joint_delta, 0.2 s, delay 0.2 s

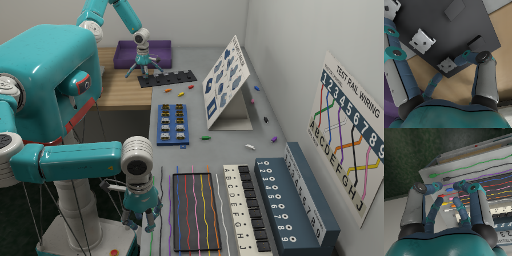R joints 73 71 -65 74 94 -92 -28, 523 -451 167, -1 0 -100, 68 73 0, 33, tips 0 -23 123, 22 0 123, 0 23 123, -23 0 123. L joints 40 124 -96 123 -85 32 -54, 157 581 20, 1 0 -100, 55 -84 1, 36, tips 0 25 111, 96 0 108, 0 -25 111, -96 0 108. Torso joints 497. Base. Camera 761 -992 870, -17 80 -58, 97 22 2

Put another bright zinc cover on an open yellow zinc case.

R500500500500500500500501t500500500i500500500m500500500r501500500 L495490497496490492510501t500500500i500500500m500500500r500500500 B500500500
